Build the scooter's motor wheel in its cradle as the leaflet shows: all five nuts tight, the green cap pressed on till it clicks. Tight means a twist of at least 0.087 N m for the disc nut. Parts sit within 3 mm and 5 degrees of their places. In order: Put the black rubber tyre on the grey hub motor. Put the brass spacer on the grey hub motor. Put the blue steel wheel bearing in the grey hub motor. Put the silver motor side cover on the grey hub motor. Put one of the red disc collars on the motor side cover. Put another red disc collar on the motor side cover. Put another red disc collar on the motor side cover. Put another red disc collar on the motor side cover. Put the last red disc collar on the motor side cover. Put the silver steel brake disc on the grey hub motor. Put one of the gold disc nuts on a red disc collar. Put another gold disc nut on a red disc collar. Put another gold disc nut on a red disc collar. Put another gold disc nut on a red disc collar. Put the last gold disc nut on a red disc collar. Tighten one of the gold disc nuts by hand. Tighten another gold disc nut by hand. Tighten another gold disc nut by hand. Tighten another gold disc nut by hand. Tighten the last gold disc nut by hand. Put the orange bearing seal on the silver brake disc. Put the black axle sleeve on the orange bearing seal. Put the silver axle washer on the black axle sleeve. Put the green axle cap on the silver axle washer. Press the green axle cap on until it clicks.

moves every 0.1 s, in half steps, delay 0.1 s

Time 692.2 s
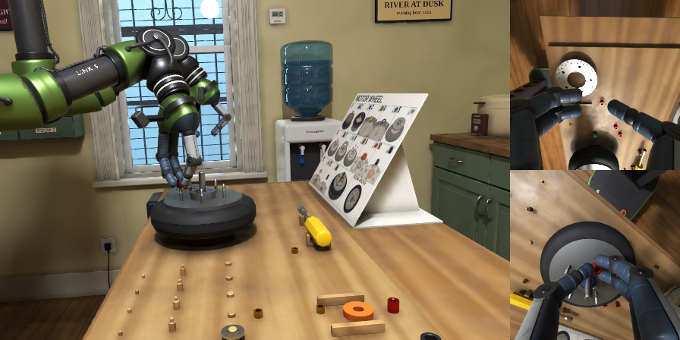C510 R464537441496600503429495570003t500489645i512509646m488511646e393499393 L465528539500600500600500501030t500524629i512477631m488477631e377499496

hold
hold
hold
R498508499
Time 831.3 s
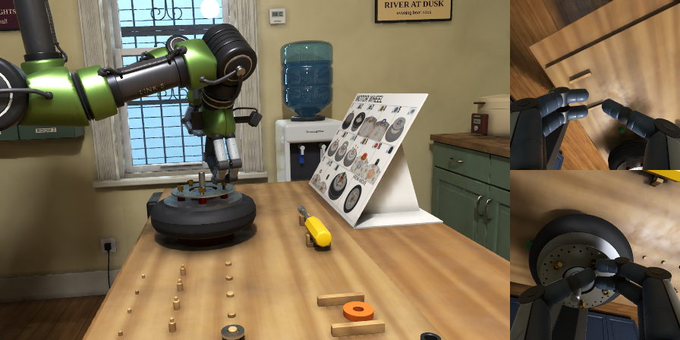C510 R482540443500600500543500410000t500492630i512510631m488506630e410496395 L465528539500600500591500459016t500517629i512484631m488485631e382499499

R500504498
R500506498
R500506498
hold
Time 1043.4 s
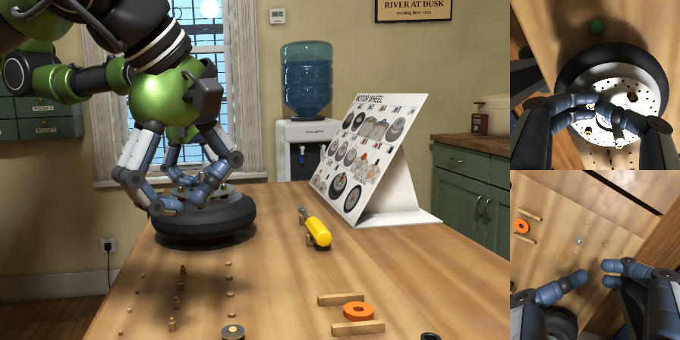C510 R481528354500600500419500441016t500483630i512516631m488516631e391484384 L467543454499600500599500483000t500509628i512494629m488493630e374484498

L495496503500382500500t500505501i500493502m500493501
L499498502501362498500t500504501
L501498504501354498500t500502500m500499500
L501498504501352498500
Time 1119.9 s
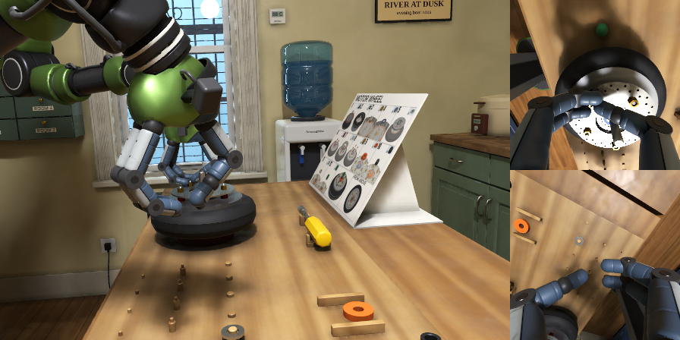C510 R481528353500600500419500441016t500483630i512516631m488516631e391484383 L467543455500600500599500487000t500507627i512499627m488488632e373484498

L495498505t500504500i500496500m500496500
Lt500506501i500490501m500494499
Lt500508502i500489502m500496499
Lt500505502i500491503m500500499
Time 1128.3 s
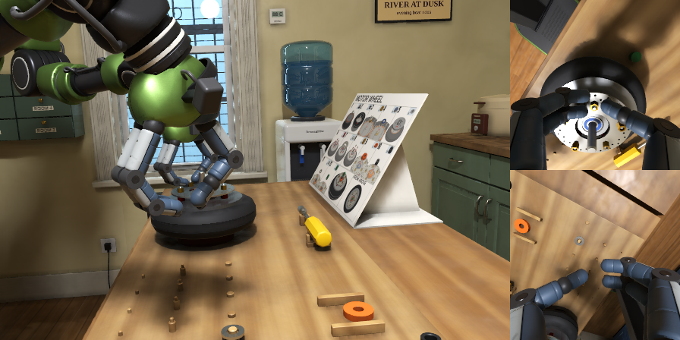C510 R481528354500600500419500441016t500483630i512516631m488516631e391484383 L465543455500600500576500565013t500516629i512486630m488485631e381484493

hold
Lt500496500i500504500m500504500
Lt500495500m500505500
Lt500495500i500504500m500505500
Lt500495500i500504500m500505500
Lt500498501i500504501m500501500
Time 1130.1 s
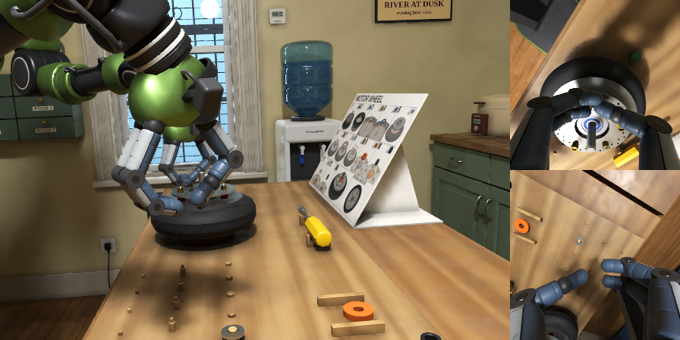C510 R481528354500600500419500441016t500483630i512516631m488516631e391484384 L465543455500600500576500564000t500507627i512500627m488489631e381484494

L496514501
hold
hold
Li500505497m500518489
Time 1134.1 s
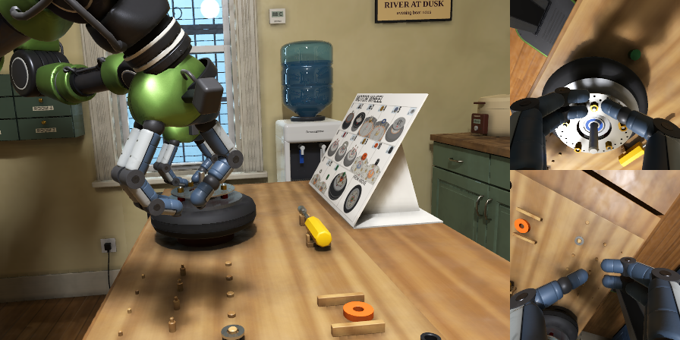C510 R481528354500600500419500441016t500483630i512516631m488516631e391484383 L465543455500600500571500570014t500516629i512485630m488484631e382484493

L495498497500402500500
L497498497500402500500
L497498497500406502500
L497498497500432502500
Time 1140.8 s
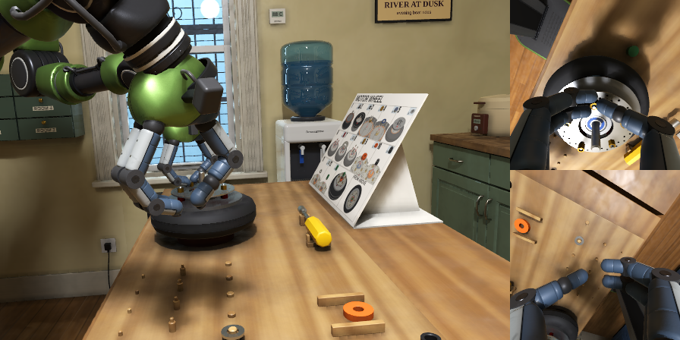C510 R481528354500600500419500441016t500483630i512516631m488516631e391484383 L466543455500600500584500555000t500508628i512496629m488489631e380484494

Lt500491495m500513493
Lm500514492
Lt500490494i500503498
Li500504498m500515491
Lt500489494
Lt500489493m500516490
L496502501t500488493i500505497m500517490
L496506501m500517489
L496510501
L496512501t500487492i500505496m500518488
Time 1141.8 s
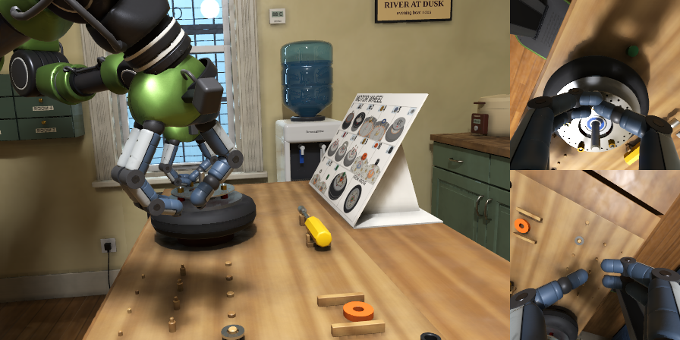C510 R481528354500600500419500441016t500483630i512516631m488516631e391484384 L466543455500600500584500554000t500507627i512500627m488489632e380484494

L496514501
hold
hold
hold
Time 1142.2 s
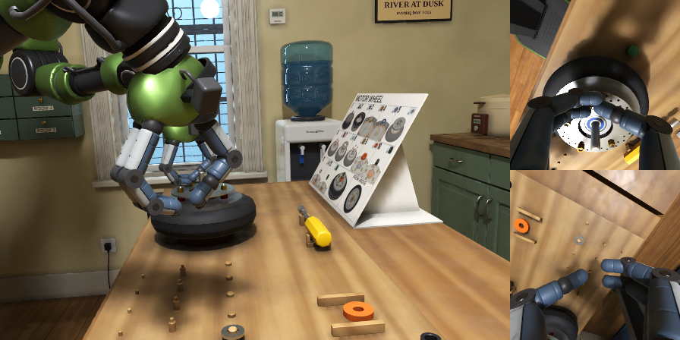C510 R481528354500600500419500441016t500483630i512516631m488516631e391484383 L466543455500600500584500554000t500507627i512500627m488488631e380484494

L496514501500524500500i500505497m500520488
L499514502500548500500
L499512502500568500500t500486490m500518490
L499512502502574501500
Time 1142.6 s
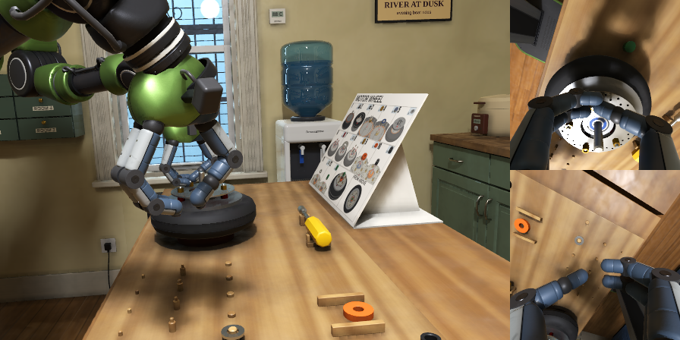C510 R481528354500600500419500441016t500483630i512516631m488516631e391484383 L466543455500600499593500537000t500506626i512500626m488488631e377484496

L498512500502578500500
L498512500502578500500
L498510500500578500500
L498510500500574500500
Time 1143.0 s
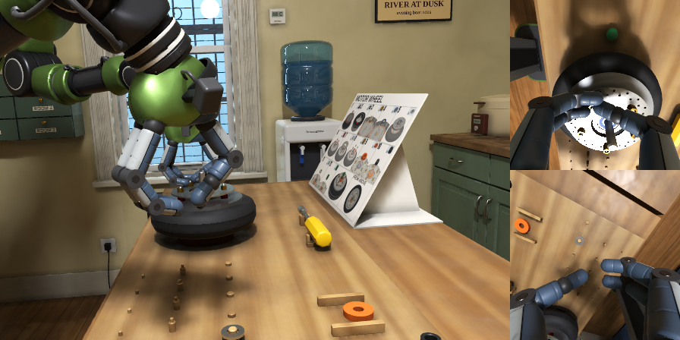C510 R481528354500600500419500441016t500483630i512516631m488516631e391484383 L467543455500600500600500495000t500507626i512500626m488488632e374484498

L498510500501556498500
L497510503501532498500
hold
hold
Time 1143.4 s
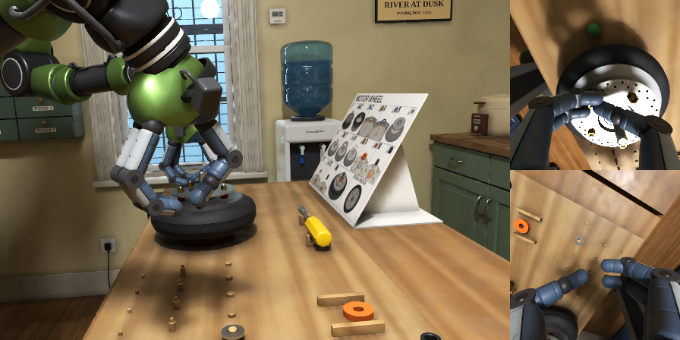C510 R481528353500600500419500441016t500483630i512516631m488516631e391484383 L467543455500600499596499471000t500506626i512500626m488488632e373484498

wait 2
L495508505t500493496i500503498m500510495
L495504505t500500501i500501500m500501500
L495502505t500502500i500499500m500499500
L495500505t500503500i500497500m500497500
L495498503t500504500i500496500m500495500
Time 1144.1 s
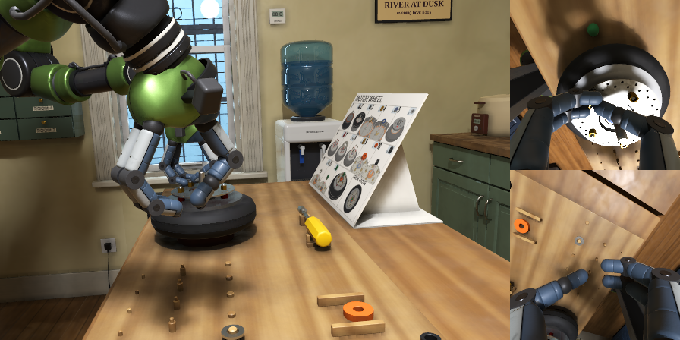C510 R481528354500600500419500441016t500483630i512516631m488516631e391484383 L467543455500600500596500471000t500508626i512499627m488487631e372484498

Lt500506501i500490501m500494500
L496496501t500508503i500489503
Lt500505503i500491503m500499499
Lm500502499
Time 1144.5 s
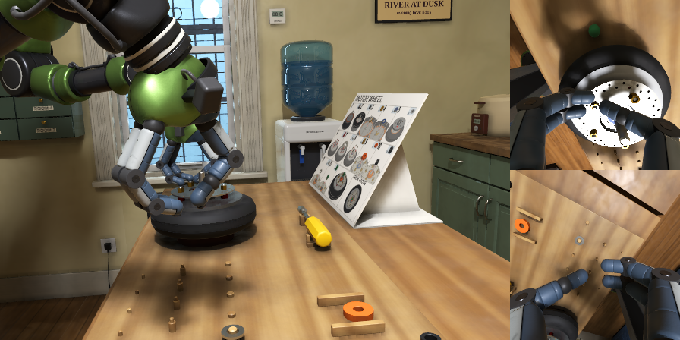C510 R481528354500600500419500441016t500483630i512516631m488516631e391484384 L467543455500600500596500471013t500516628i512488629m488482631e372484499

Li500497501m500503499
Li500498501
hold
L498500500500484500500
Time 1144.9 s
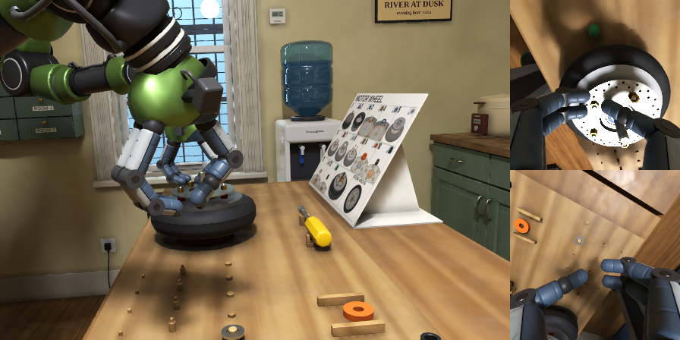C510 R481528354500600500419500441016t500483630i512516631m488516631e391484383 L467543455500600500596500471014t500516629i512485630m488485631e372484499

L494500501500452500500
L494500501500424500500
L494498500500406500500
L494498500500400500500
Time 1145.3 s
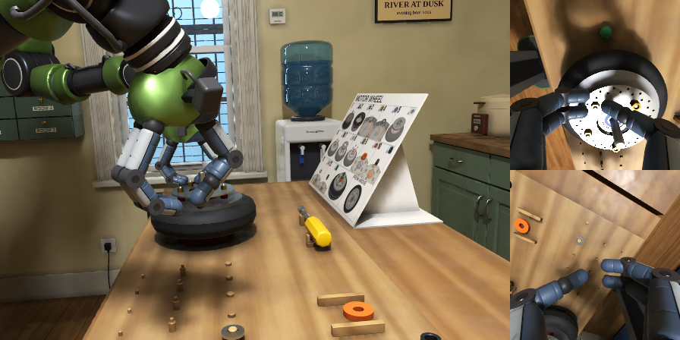C510 R481528354500600500419500441016t500483630i512516631m488516631e391484383 L466543455500600500600500504014t500516629i512485630m488485630e374484498

L496498499500398500500
L496498499500396498500
L495498497501396498500
L495498497502396500500
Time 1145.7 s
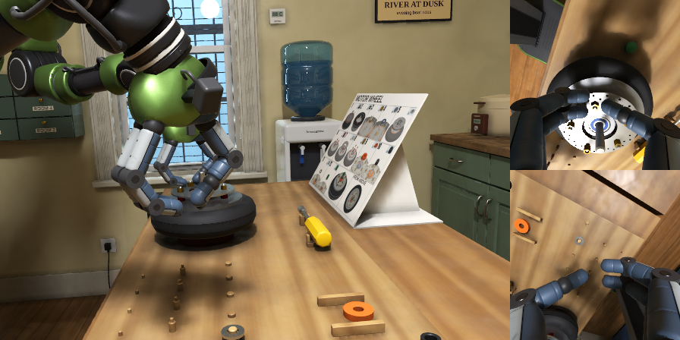C510 R481528354500600500419500441016t500483630i512516631m488516631e391484383 L465543455500600499581500558014t500516629i512485630m488485630e380484494

L495498495500398500500
L497498497500398500500
L497498497500398500500
L497498497500416502500
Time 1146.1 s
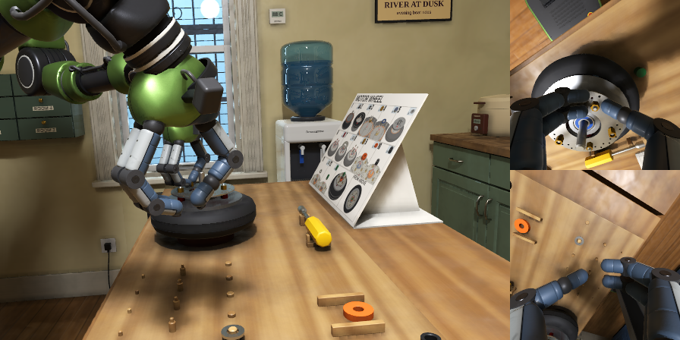C510 R481528354500600500419500441016t500483630i512516631m488516631e391484383 L465543454501600499536500593014t500516629i512485630m488485630e388483489

L498498499500446502500
hold
L499500502
hold
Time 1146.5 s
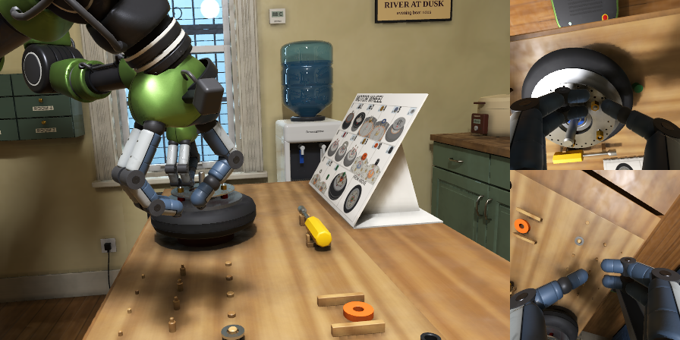C510 R481528353500600500419500441016t500483630i512516631m488516631e391484384 L465543454500600500514500599014t500516629i512485630m488485630e391483486

hold
L499498502500500500500
hold
Lt500496500i500504500m500504500
L498500500t500495500i500505500m500505500
Lt500495500i500505500m500505500
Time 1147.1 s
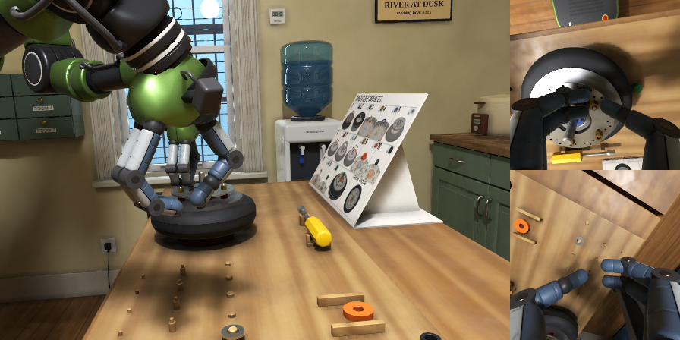C510 R481528354500600500419500441016t500483630i512516631m488516631e391484384 L465543454500600500513500599008t500513629i512488631m488488631e392483486

Lt500495500i500505500m500505500
Lt500499500i500505500m500505500
Lt500501500i500505500m500499500
Lt500496498i500502499m500503498
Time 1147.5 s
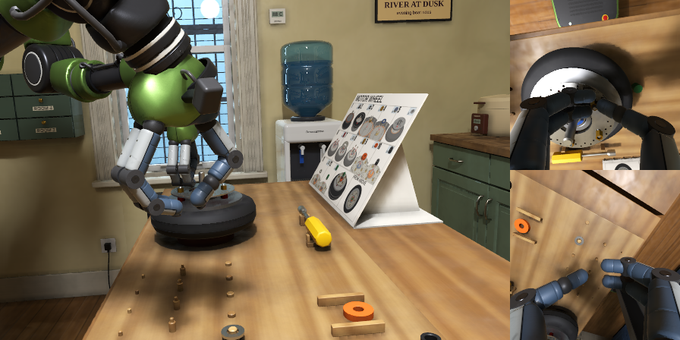C510 R481528354500600500419500441016t500483630i512516631m488516631e391484384 L465543454500600500513500599003t500512630i512494631m488490631e392483486

Lt500489493i500505496m500508495
Lt500484488i500509493m500513492
Lt500485488i500509493m500514491
Lt500486491i500507496m500516491
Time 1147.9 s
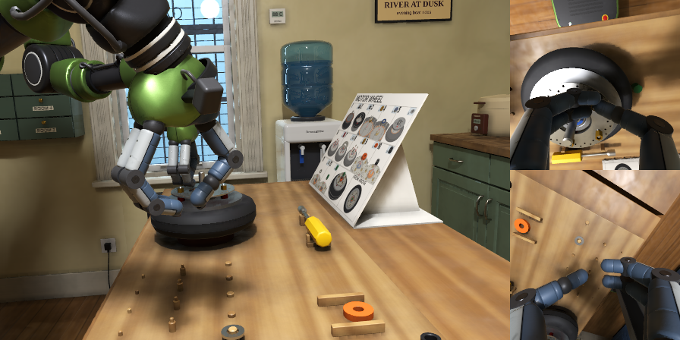C510 R481528354500600500419500441016t500483630i512516631m488516631e391484384 L465543454500600500513500599000t500507627i512499626m488489631e392483486

Lm500516490
hold
Lm500517490
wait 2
L498504500
L498506500
L498510500
L498512500500504500500m500518488
L498514500500524500500
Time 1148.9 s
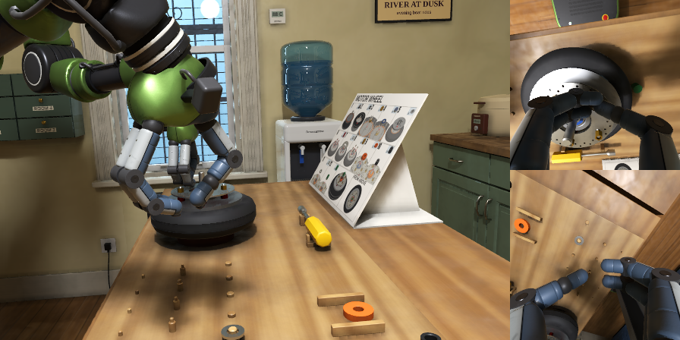C510 R481528354500600500419500441016t500483630i512516631m488516631e391484384 L465543454500600500514500599000t500507627i512500627m488489631e391483486

L499514502500548500500
L499512502500566500500
L499512504500576502500t500485490m500517491
L499512502502578501500
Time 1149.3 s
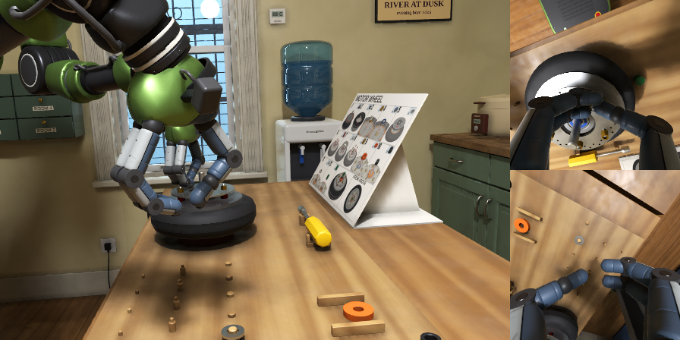C510 R481528354500600500419500441016t500483630i512516631m488516631e391484383 L465543455501600499542501591000t500507627i512500627m488488631e387483489

L499510502502580501500
L500510502502580500500
L500510502500576500500
L498510500502556500500
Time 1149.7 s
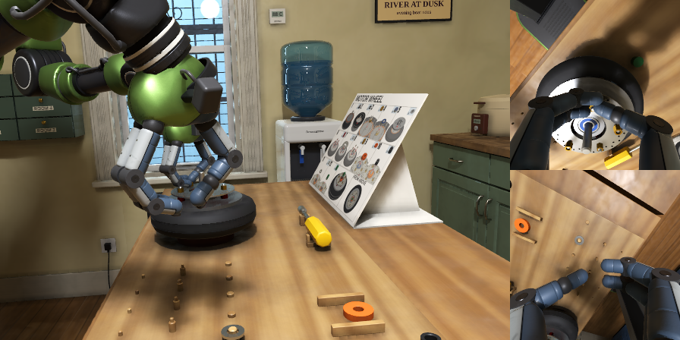C510 R481528354500600500419500441016t500483630i512516631m488516631e391484383 L466543455500600499576500565000t500507627i512500626m488488632e381484493

L496510501502532500500
hold
hold
Lt500487492m500518489
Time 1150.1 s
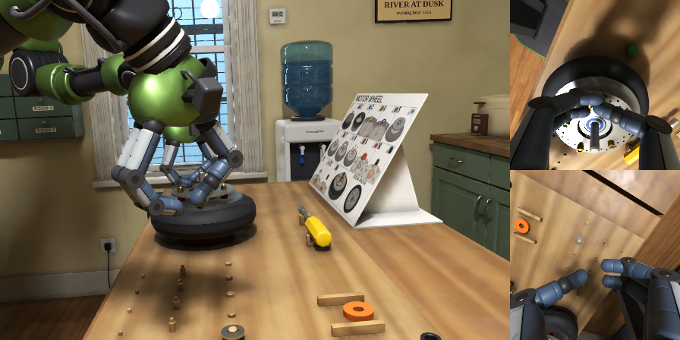C510 R481528354500600500419500441016t500483630i512516631m488516631e391484383 L466543455501600499584500554000t500506626i512500626m488488632e379484495

hold
L494508501t500493496i500503498m500510495
L494506501t500499500i500501500m500501500
L494502501t500502500i500499500m500499500
L494500501t500503500i500497500m500497500
L494498501t500504500i500496500m500495500
L494496501t500506501i500490501m500493500
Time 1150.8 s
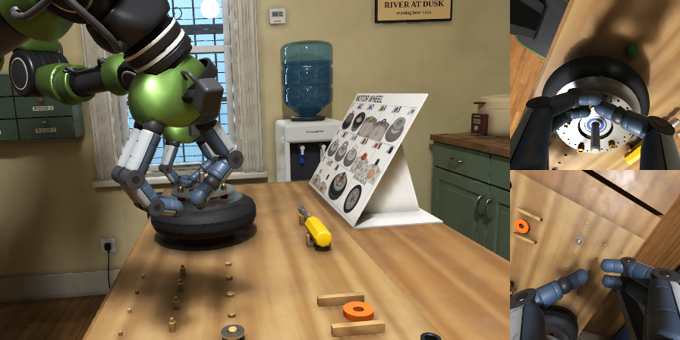C510 R481528353500600500419500441016t500483630i512516631m488516631e391484383 L466543455500600500584500554000t500509626i512498626m488486632e379484495

Lt500508503i500489503
Lt500505503i500491503m500500499
Lm500502499
Li500497502
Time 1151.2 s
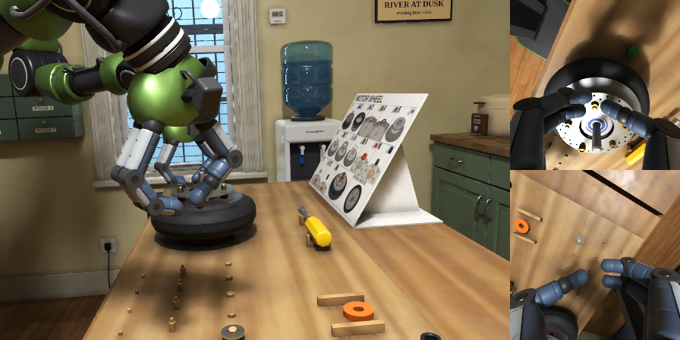C510 R481528354500600500419500441016t500483630i512516631m488516631e391484383 L465543455500600500584500554014t500516629i512487630m488484631e379484495

hold
Lm500501500
hold
L499498502500504500500
L499500502500508500500
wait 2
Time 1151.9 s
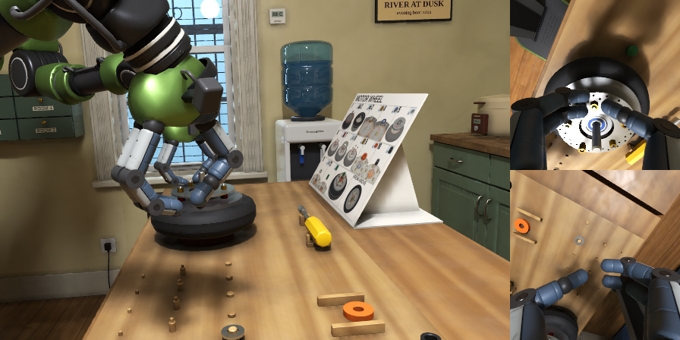C510 R481528354500600500419500441016t500483630i512516631m488516631e391484383 L465543455500600500586500551014t500516629i512486631m488485631e379484495

hold
hold
L496498501t500495500i500505500m500505500
hold
Lt500495500i500505500m500506500
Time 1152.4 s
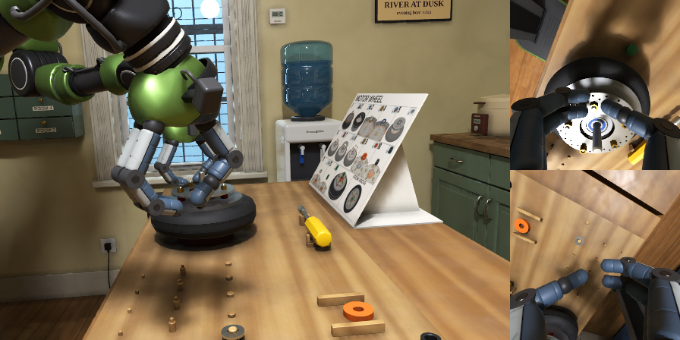C510 R481528354500600500419500441016t500483630i512516631m488516631e391484383 L465543455500600500586500551009t500514629i512488631m488487631e379484495

Lt500495500i500505500m500506500
Lt500497500i500505500m500500499
Lt500499500i500500499m500502499
Lt500494495i500504497m500507496
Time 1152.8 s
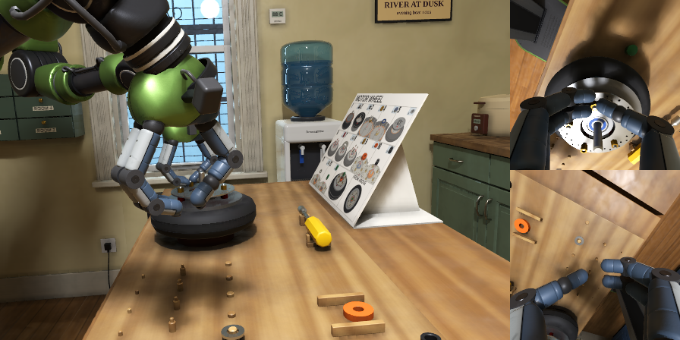C510 R481528354500600500419500441016t500483630i512516631m488516631e391484383 L465543455500600500586500551002t500510630i512493631m488489632e379484495

Lt500493495
Li500504498m500508496
Lt500496498
Lt500495498
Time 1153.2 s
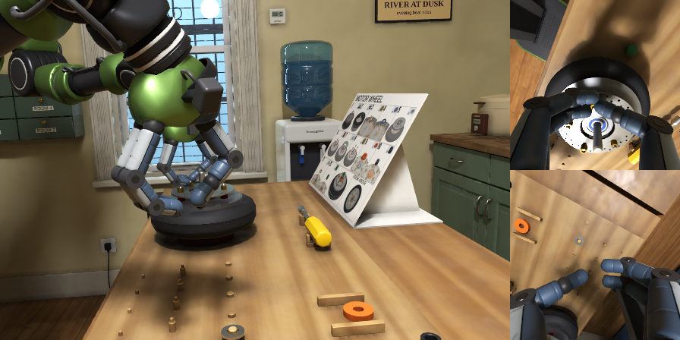C510 R481528354500600500419500441016t500483630i512516631m488516631e391484383 L465543455500600500586500551000t500508628i512497628m488490631e379484495

Lt500495497m500509495
Lt500494497i500502499
Lm500510495
Lt500493496m500511494
L498504500i500502499
L498508500t500492495i500503498
L498510500m500512493
L498512500t500491495m500513493
L498514500i500503498
hold
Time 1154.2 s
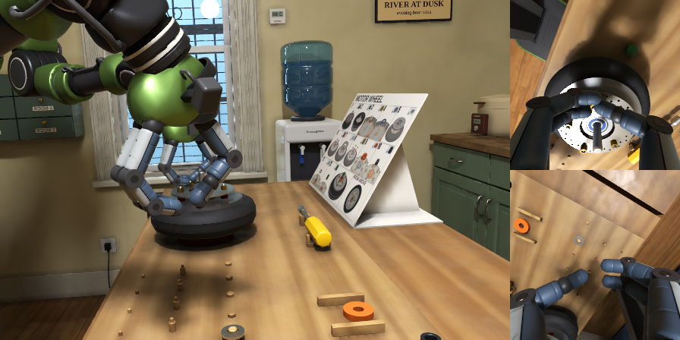C510 R481528354500600500419500441016t500483630i512516631m488516631e391484383 L465543455501600500586500550000t500507627i512498627m488489631e379484495

Lt500491495i500503498m500515492
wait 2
L498512500500522502500t500490495i500504498m500516491
L500512502500546502500
L500512502500564500500t500489494i500504497m500517490
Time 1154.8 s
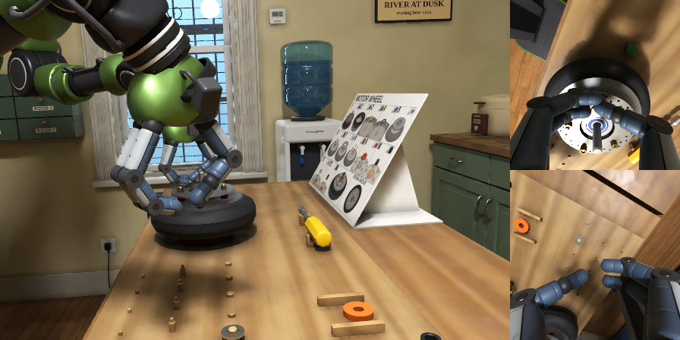C510 R481528354500600500419500441016t500483630i512516631m488516631e391484383 L466543455500600500589500546000t500507627i512499627m488489631e378484496

L500510502500572500500
L500510502502574500500
L500510500502574500500t500488493i500505497m500519488
L502510500502574500500
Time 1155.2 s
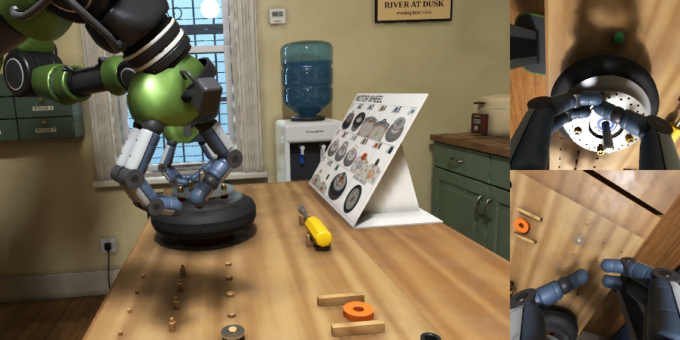C510 R481528354500600500419500441016t500483630i512516631m488516631e391484383 L466543456500600500600500508000t500507627i512500626m488488632e374484498

L502510500500570500500
L500510500500552500500
hold
hold
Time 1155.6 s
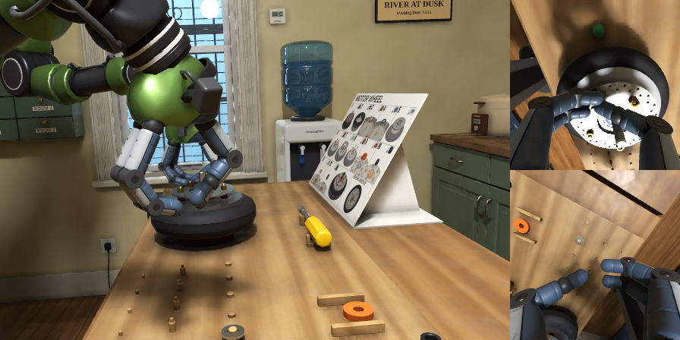C510 R481528353500600500419500441016t500483630i512516631m488516631e391484383 L467544455500600500597500474000t500507627i512500627m488488631e373484498

hold
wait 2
L497506505t500494497i500503499m500510495
L497504505t500500501i500501500m500501500
L497500505t500502500i500498500m500499500
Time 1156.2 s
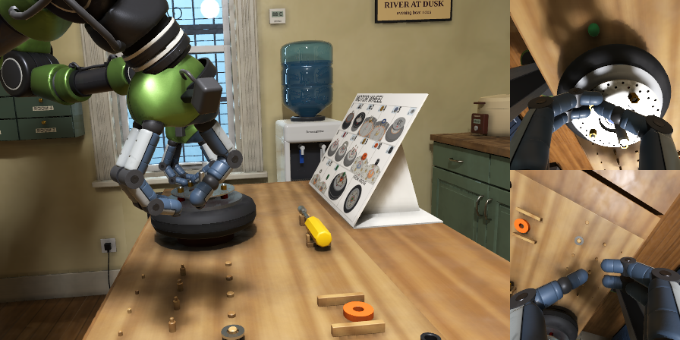C510 R481528353500600500419500441016t500483630i512516631m488516631e391484383 L467543455500600499596500471000t500507627i512500627m488488632e373484498

L497498505t500503500i500497500m500497500
Lt500504500i500496500m500496500
L496496501t500507501i500490501m500494500
Li500490502m500497499
